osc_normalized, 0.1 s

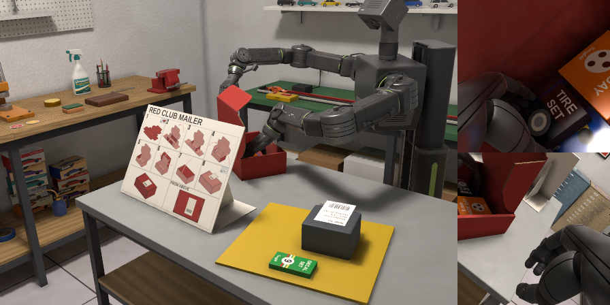R 608 -208 162, -7 14 -99, 62 78 7, 19, tips 13 23 105, 18 55 105, 3 55 105, -10 56 102, -23 58 92. L 542 139 28, 4 -9 -100, -96 -28 -2, 74, tips 12 4 105, 17 -83 106, 3 -82 106, -11 -83 102, -24 -83 88. Base. Camera 613 1641 645, 1 -93 -36, -100 0 -4

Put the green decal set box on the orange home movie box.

[0.000, 0.000, 0.000, 0.000, 0.000, 0.000, 0.52, 0.000, 0.000, 0.000, 0.000, 0.000, 0.000, 0.000, 0.000, 0.000, 0.000, 0.000, 0.000, 0.000, 0.000, 0.000, 0.001, 0.000, 0.087, -0.012, -0.004, -0.014, -0.85, 0.000, 0.000, 0.000, 0.000, 0.000, 0.000, 0.000, 0.000, 0.000, 0.000, 0.000, 0.000, 0.000, 0.000, 0.000, 0.000, 0.000, 0.000]
